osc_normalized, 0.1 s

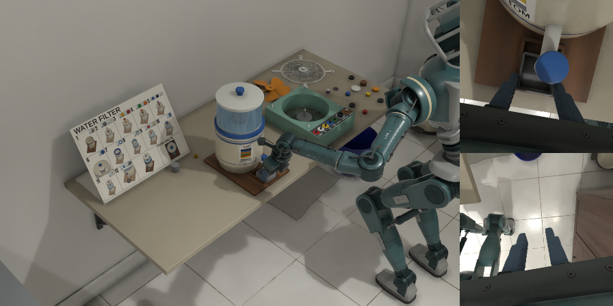R 339 -399 925, 0 0 -100, 26 -97 0, 29. L 288 651 760, 34 4 -94, 12 -99 0, 55. Base. Camera -966 1808 2297, 60 -47 -64, -61 -79 0

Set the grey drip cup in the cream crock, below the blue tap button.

[0.000, 0.000, 0.000, 0.000, 0.000, 0.000, 0.47, 0.028, 0.005, -0.004, 0.000, 0.000, 0.000, 0.06, 0.000, 0.000, 0.000]
